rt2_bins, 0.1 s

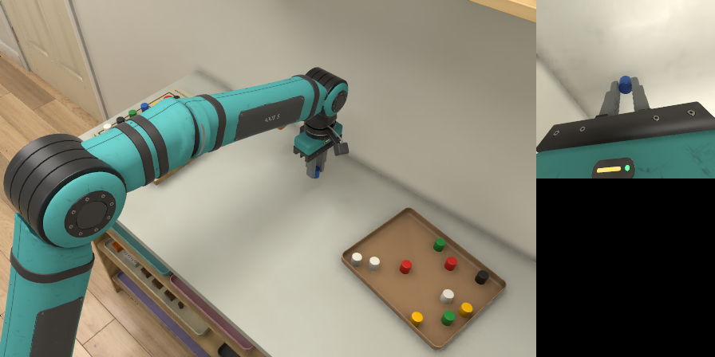R 819 259 80, 0 -1 -100, -96 -26 0, 21. Camera 364 -394 886, 31 61 -73, 89 -45 0

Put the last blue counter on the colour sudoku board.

0 121 146 128 128 128 128 228
